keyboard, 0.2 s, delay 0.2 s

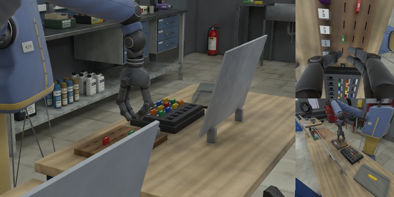R -40 532 1660, 0 100 1, -87 0 50, 12, tips 0 -18 177, 15 17 178, -15 17 178. Base. Camera 624, 0 27 96, 100 -1 0

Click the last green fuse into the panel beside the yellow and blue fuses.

> a1 f15 s4 x1
